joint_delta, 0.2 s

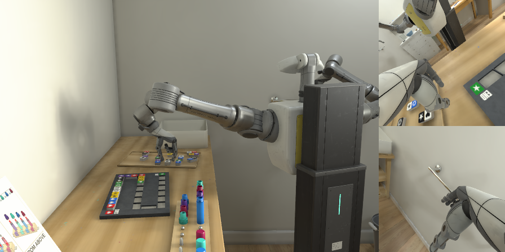R joints 42 82 -2 122 81 -98 44, 547 -423 1061, 0 0 -100, 100 0 0, 104, tips 9 -10 133, 25 112 135, 7 113 135, -11 113 131. L joints 63 114 -74 111 143 -84 -106, 349 527 863, -1 0 -100, 34 94 0, 19, tips 14 -26 134, 17 -75 136, 7 -47 80, -11 -43 71. Torso joints 552. Base. Camera -1227 912 1349, 93 -29 -20, -30 -95 -2

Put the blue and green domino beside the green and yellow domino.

R499500501500501500500500 L514443527513486524566500t500500500i500499500m500500500r500500500 B500500500
